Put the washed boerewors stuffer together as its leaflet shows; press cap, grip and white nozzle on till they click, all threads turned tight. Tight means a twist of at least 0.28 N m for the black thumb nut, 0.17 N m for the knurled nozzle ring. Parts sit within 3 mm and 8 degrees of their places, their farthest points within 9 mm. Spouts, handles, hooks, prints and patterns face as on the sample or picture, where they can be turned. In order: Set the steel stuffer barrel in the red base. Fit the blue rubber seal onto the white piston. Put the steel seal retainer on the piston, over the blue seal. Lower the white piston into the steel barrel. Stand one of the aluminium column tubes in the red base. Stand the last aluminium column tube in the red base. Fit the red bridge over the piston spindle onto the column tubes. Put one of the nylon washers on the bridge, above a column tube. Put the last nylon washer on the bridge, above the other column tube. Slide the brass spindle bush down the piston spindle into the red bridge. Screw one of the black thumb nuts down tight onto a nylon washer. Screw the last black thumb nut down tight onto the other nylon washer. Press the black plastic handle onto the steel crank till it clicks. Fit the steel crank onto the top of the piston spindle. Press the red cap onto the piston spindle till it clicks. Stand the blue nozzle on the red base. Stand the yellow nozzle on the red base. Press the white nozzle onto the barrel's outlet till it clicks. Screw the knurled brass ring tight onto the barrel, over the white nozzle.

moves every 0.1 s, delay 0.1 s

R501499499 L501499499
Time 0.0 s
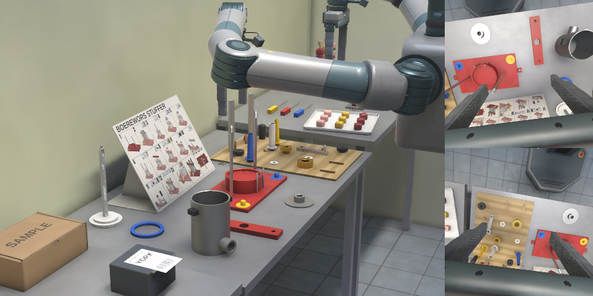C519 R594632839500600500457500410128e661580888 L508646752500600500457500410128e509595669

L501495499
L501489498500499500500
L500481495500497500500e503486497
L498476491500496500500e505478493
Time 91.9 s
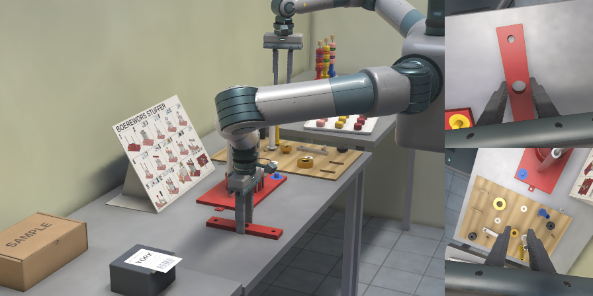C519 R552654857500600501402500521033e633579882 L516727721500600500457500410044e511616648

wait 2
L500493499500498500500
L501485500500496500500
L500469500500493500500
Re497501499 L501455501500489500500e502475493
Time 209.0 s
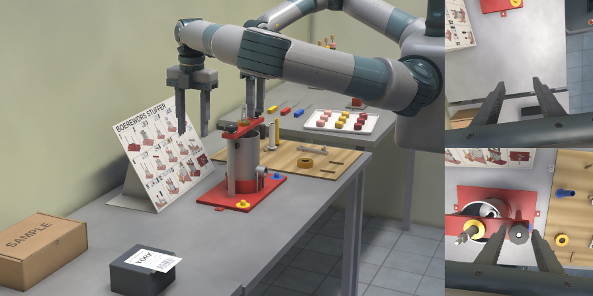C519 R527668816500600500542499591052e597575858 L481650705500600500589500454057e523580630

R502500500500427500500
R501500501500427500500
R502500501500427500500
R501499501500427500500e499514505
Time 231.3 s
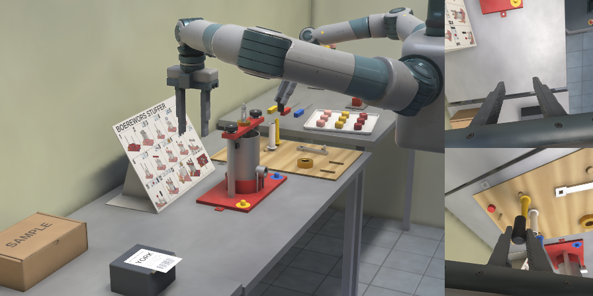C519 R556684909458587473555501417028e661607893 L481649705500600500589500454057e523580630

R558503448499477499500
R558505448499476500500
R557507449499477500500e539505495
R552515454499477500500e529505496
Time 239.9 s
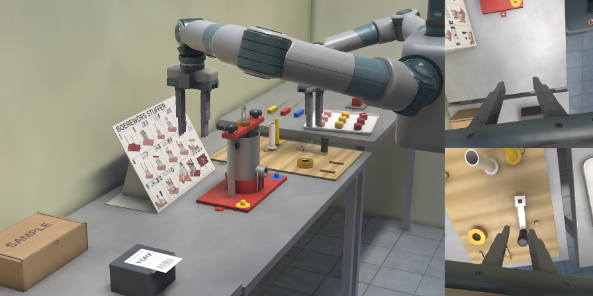C519 R584700884501600490574505567038e665608893 L481650705500600500589500454057e523580630

R499530503508482503500
R500524502506486502500
R500514500504491502500
hold
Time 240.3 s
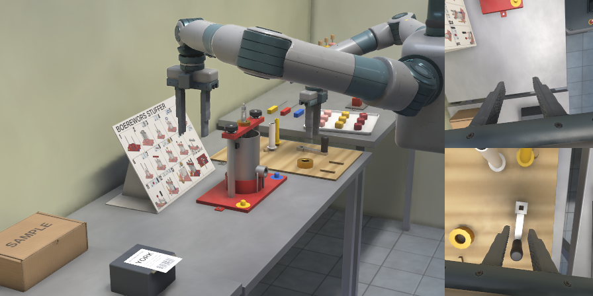C519 R583710885500600499559501581038e663611893 L481650705500600500589500454057e523580630

hold
hold
hold
R501504500
R500509501500500499500
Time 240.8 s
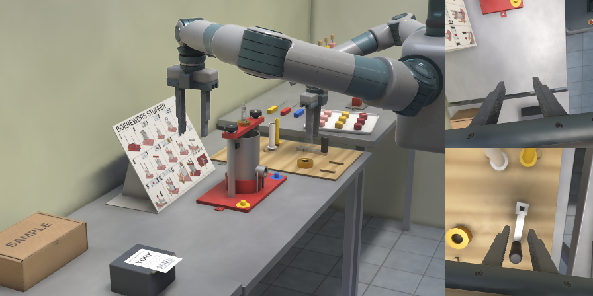C519 R583711885499600500557500582038e663612893 L481650705500600500589500454057e523580630

R500519501e487503500
R500526501e486506499
R500527500
R501524500
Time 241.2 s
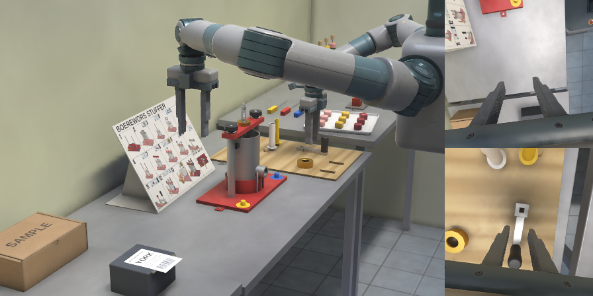C519 R583716885500600500557500582038e660613893 L481650705500600500589500454057e523580630

R501518499
R501513499
hold
hold
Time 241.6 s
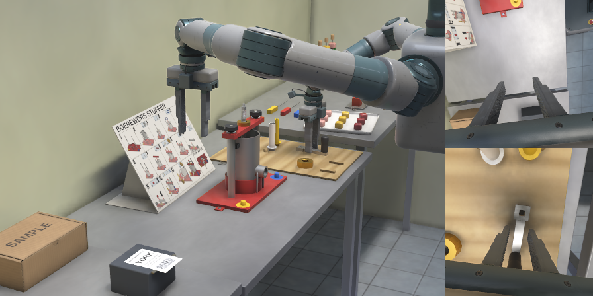C519 R583724885500600500557500582038e658616892 L481650705500600500589500454057e523580630

hold
R501500499500500500463
hold
hold
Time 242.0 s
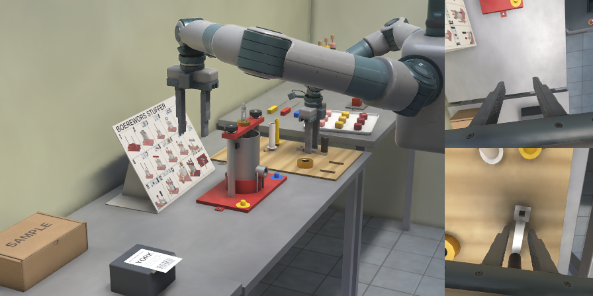C519 R583725885500600500557500582028e658616892 L481650705500600500589500454057e523580630

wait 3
R501493500500499500500
R500485500500497500500
R499469498500493500500
R498455495500488500500
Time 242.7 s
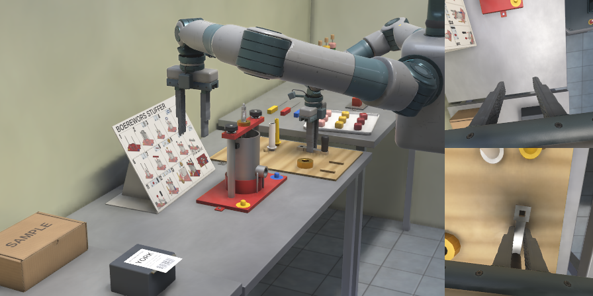C519 R583723885500600500556500583018e658616892 L481650705500600500589500454057e523580630

R494442490500483500500
R489437484500480500500e496475499
R483438476500478500500e486474498
R478442469500477499500e477475497
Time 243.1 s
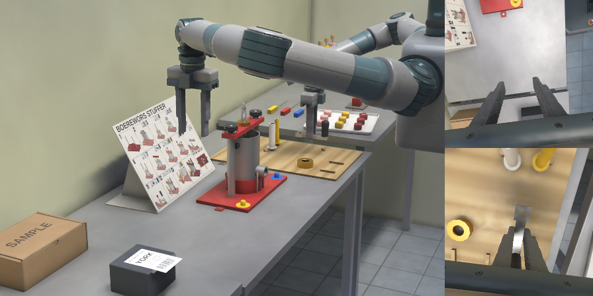C519 R581707883500600500541500591018e661610893 L481650705500600500589500454057e523580630

R472449462500476499500
R468455457500476499500
R466459454500476500500
R466461451500477500500
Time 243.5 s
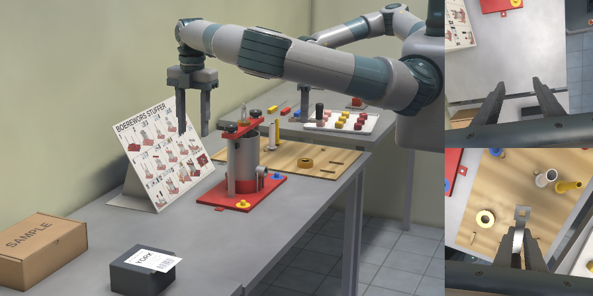C519 R572690872500600500516499599018e653602891 L481650705500600500589500454057e523580630

R465462451500477500500e453479487
R465462451500477500500e451478484
R464463451500476500500e451479482
R465463451500476500500e451479479
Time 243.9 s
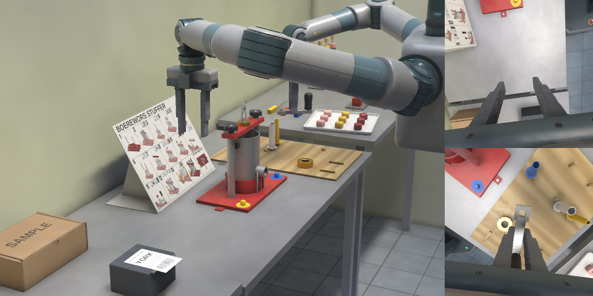C519 R560678856501600501489499599018e638596888 L481650705500600500589500454057e523580630

R465463451499476500500e452479477
R465462451499476500500
R465462452500477500500
R465463451500477500500
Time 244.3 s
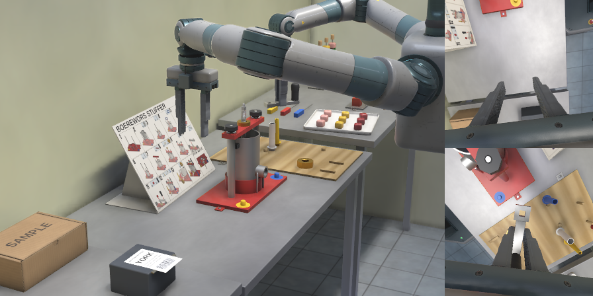C519 R548666840501600500462500592018e622588881 L481650705500600500589500454057e523580630

R465463451500477501500
R465463452500476501500
R465462452500476501500e457482462
R466464453500477500500e459483460
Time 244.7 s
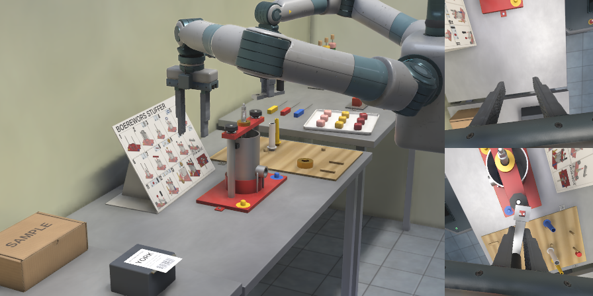C519 R536654824501600501439500579018e607583870 L481650705500600500589500454057e523580630

R470471458500479500500e463487462
R475481464500481500500
R482497474500482501500
R488511483500484501500
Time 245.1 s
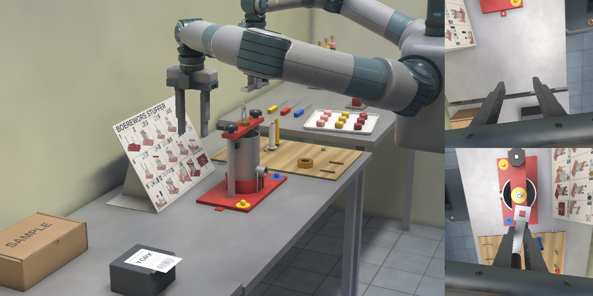C519 R525644810501600501421500561018e595577858 L481650705500600500589500454057e523580630

R494519491500488501500
R498519496499492500500
R501512499500495500500
hold
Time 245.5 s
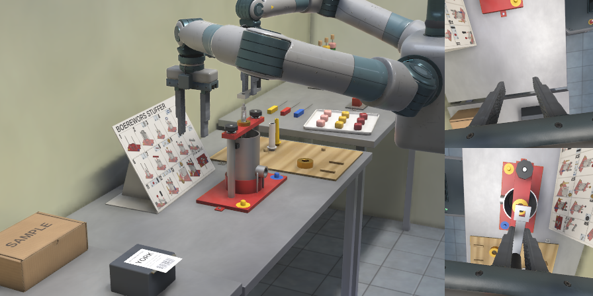C519 R522649805500600501412500548018e591581855 L481650705500600500589500454057e523580630

R502501500500499500500
hold
hold
hold
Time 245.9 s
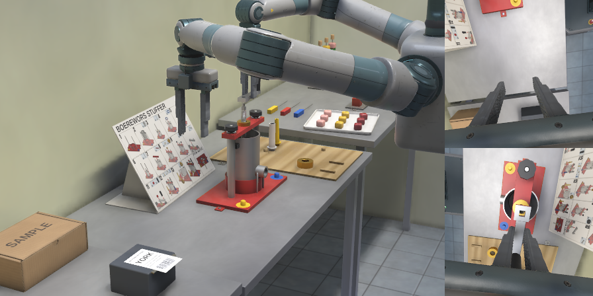C519 R522651805500600501411500546018e590582855 L481650705500600500589500454057e523580630

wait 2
R503498501
hold
R503498501
hold
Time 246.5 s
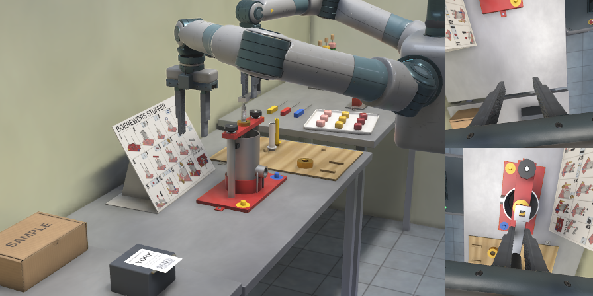C519 R522651805500600501411500546018e591582856 L481650705500600500589500454057e523580630

R502498501
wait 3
R502499500
R502501500
R502503501
R501504501
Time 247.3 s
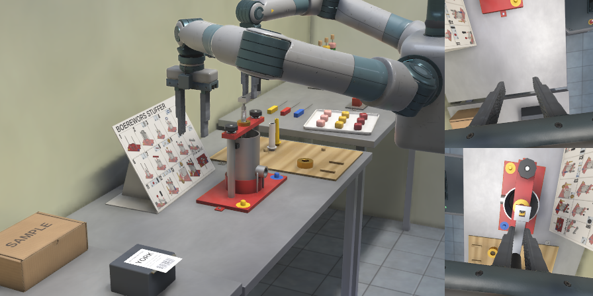C519 R522651805500600501411500546018e591582856 L481650705500600500589500454057e523580630

R501505501
R501505500
R502505500
R502505500
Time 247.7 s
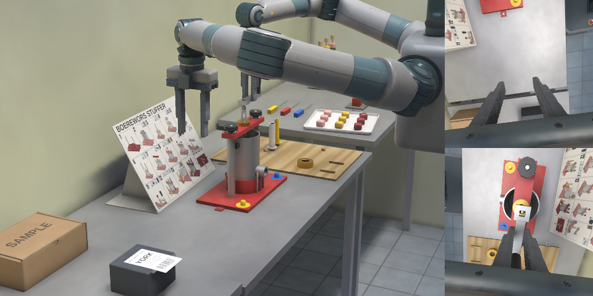C519 R522654805500600501411500546018e590583856 L481650705500600500589500454057e523580630

R502505501
R501505501
R501505501
R502505500
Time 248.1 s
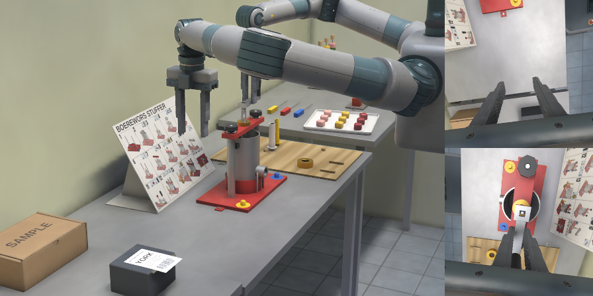C519 R522656805500600500411500546018e590585856 L481650705500600500589500454057e523580630

R502505501
R502504501
R502503501
R502502501
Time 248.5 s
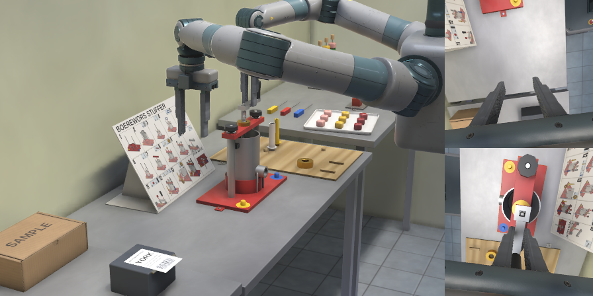C519 R522658805500600500411500546018e590586857 L481650705500600500589500454057e523580630

hold
hold
hold
R502500501501500500511
hold
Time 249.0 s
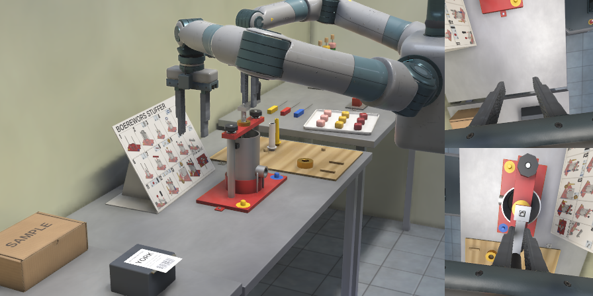C519 R522658805500600500411500546018e590586857 L481650705500600500589500454057e523580630

hold
R502499500500500500500
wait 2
R501492500
R501484501501499500500
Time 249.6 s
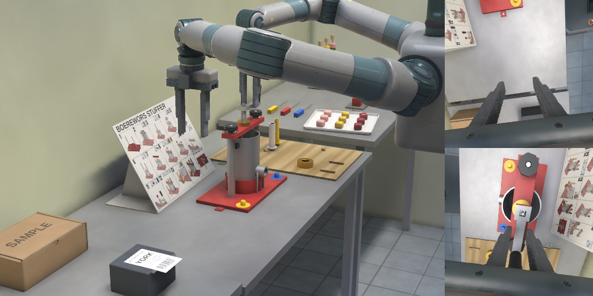C519 R522658805500600501411500546029e590586857 L481650705500600500589500454057e523580630

R501468502502497500500
R502454505504494500500e502474491
R502445512505492500500e505469491
R502445520506491500517
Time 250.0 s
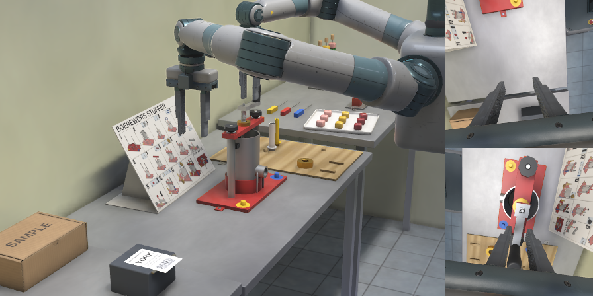C519 R522650806500600503410499543029e590582855 L481650705500600500589500454057e523580630

R503458531507490499500
R503473542507489499500
R503494553508489499500
R503510562508489500500
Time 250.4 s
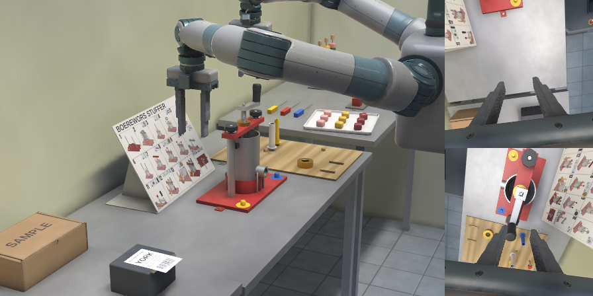C519 R522635814500599510406497533046e594573855 L481650705500600500589500454057e523580630

R503524565508489500500
R503531565507489500500
R503536564507490499500e515521522
R503537564507490499500e515522521
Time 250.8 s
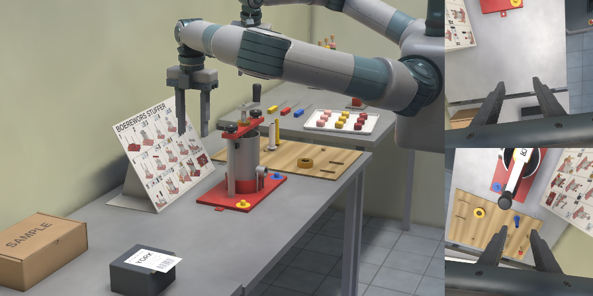C519 R523641835499598518402495520046e600578862 L481650705500600500589500454057e523580630

R503537564507491500500e515521520
R503538564507491500500
R503537564507491500500
R503537564507490500500
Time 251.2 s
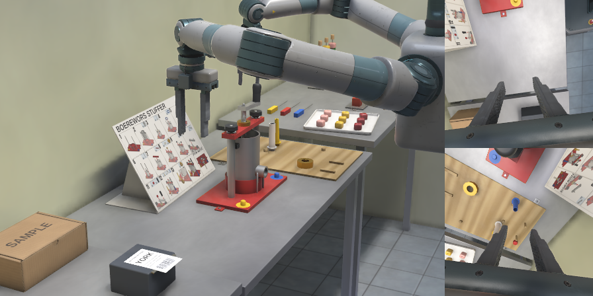C519 R523654856497597525401495509046e605584869 L481650705500600500589500454057e523580630

R503537564507490500500
R503537564507490500500
R503537563507490500500
R502537563507491500500
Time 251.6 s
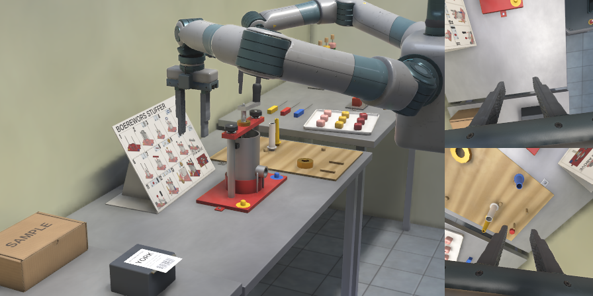C519 R524666877494595532400495497046e610592875 L481650705500600500589500454057e523580630

R502537563507491500500
R502537563507490500500
R502537563507490500500
R502538562507490500500e501525503
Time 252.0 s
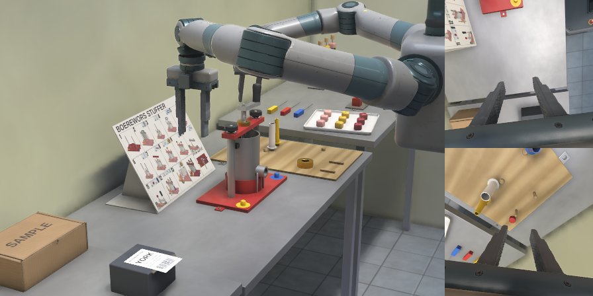C519 R524679898491592538401496486046e614600879 L481650705500600500589500454057e523580630

R502544556507490500500e498528501
R501549549507491500500e495531499
R501554536506491500500
R500554523505492501500
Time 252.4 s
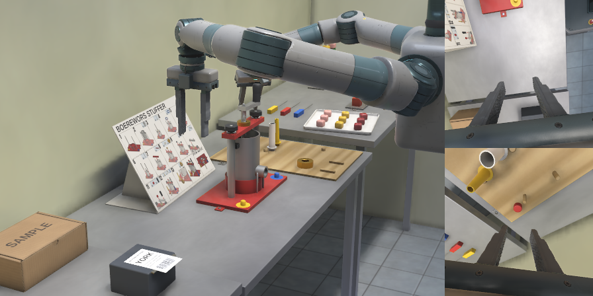C519 R524694918487589543403499475046e615609880 L481650705500600500589500454057e523580630

R500545511504494501500
R500532504503496501500
R500517500
hold
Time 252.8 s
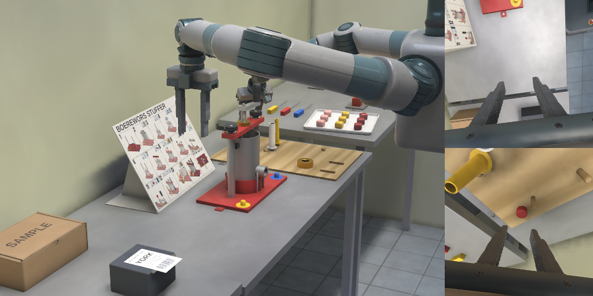C519 R524710924484587547405500467046e614618879 L481650705500600500589500454057e523580630

hold
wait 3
R500499499
R500499498
hold
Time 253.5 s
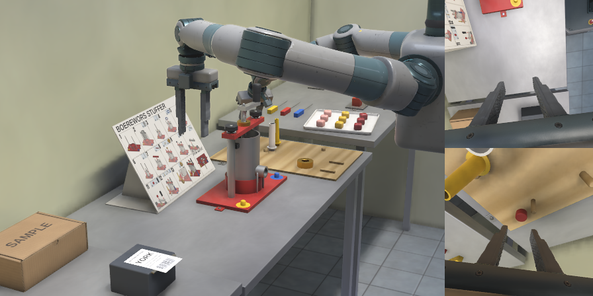C519 R524712924483587547406500467046e613620879 L481650705500600500589500454057e523580630

hold
hold
R501505500
R501512499
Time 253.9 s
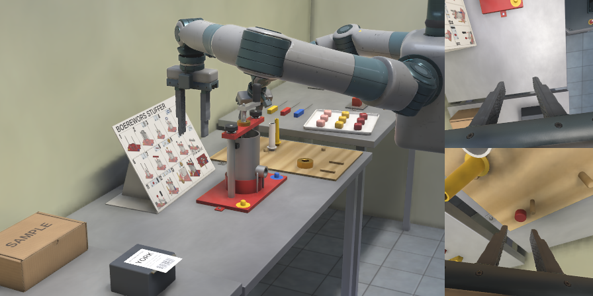C519 R524712924483587547406500467046e613620879 L481650705500600500589500454057e523580630

R501521499
R501527499
R501525499
R501518500
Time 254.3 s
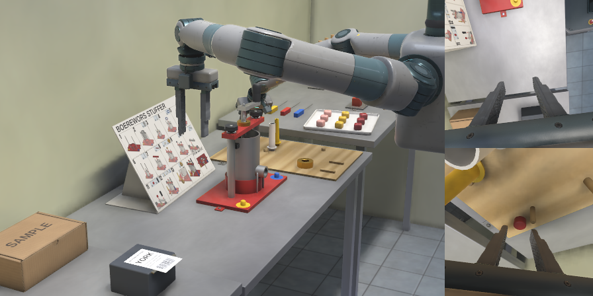C519 R524719924483587547406500467046e612623877 L481650705500600500589500454057e523580630

R501509499
hold
hold
R501499500500500500460
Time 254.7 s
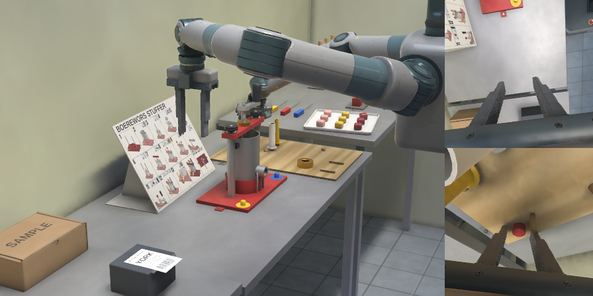C519 R524722923483587547406500467046e611626876 L481650705500600500589500454057e523580630

R501499500500500500460
R501499500500500500466
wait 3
R501493499
R501485499500499500500
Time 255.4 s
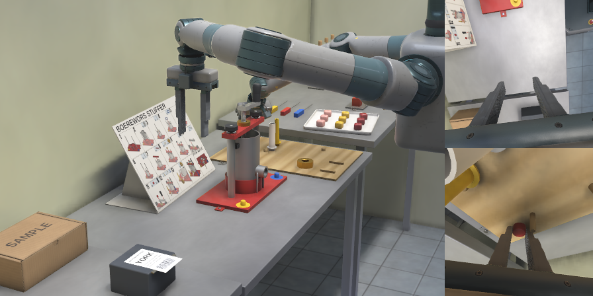C519 R524722924483587547406500467026e611626876 L481650705500600500589500454057e523580630

R501470498500498500500
R501456495500497500500
R500444488500497500500
R500438480500496500500
